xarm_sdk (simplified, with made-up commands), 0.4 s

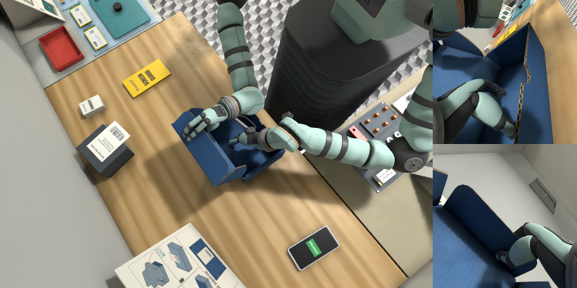R 591 98 198, 94 10 -33, 33 3 94, 0, tips 12 33 104, 18 42 105, 3 43 105. L 437 143 13, 1 0 -100, -78 63 -1, 74, tips 12 4 105, 17 -81 106, 3 -84 104. Base. Camera 616 355 841, -11 -30 -95, -88 48 -5
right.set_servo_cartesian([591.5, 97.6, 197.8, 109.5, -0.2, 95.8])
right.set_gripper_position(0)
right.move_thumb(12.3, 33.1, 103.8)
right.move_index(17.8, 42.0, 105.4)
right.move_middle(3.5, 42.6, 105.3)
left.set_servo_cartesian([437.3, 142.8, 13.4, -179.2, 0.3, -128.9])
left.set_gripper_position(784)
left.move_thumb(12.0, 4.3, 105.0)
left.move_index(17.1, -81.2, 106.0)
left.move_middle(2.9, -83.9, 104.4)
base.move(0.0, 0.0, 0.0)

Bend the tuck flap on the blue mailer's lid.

right.set_servo_cartesian([585.9, 96.6, 198.0, 111.4, 0.1, 95.9])
right.move_thumb(17.3, 65.3, 85.1)
right.move_index(14.9, 18.0, 91.4)
right.move_middle(4.3, 30.9, 98.6)
left.set_servo_cartesian([436.1, 145.7, 0.1, -180.1, 0.0, -128.8])
left.set_gripper_position(628)
left.move_thumb(13.2, -7.4, 106.9)
left.move_index(17.4, -74.9, 107.1)
left.move_middle(3.2, -78.7, 105.4)
base.move(0.1, 0.0, 0.0)
